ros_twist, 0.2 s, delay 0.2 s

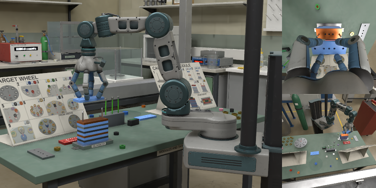R 581 55 1067, 0 0 -100, 97 25 0, 59, tips 0 -39 157, 39 0 157, 0 39 157, -39 0 157. Base. Camera -112 1550 1342, 30 -94 -16, -95 -30 1

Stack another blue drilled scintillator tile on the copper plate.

twist: {linear: {x: -0.022, y: 0.015, z: -0.073}, angular: {x: 0.00, y: 0.01, z: 0.00}}
gripper: {position: 0.044}
thumb: {thumb_x: 0.000, thumb_y: 0.000, thumb_z: 0.000}
index: {index_x: 0.000, index_y: 0.000, index_z: 0.000}
middle: {middle_x: 0.000, middle_y: 0.000, middle_z: 0.000}
ring: {ring_x: 0.000, ring_y: 0.000, ring_z: 0.000}
cmd_vel: {linear: {x: 0.000, y: 0.000}, angular: {z: 0.00}}
